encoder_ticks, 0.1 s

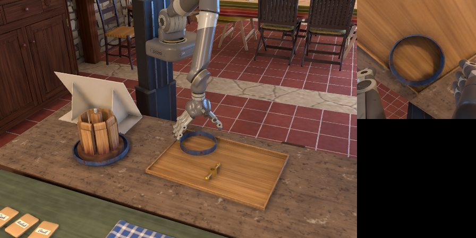R joints 11 50 -21 120 47 23 37, 437 -218 83, 0 1 -100, -48 -88 0, 152, tips 0 -108 166, 30 106 169, 0 106 168, -30 106 169. Torso joints 932. Base. Camera 1410 -1296 957, -62 61 -49, 71 71 -2
2172,2612,1808,3414,2584,2315,2465,152,0,-108,166,30,106,169,0,106,168,-30,106,169,932,0,0,2048

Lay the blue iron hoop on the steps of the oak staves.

2184,2624,1822,3409,2597,2303,2457,152,0,-108,166,30,105,168,0,105,168,-30,106,169,932,0,0,2048
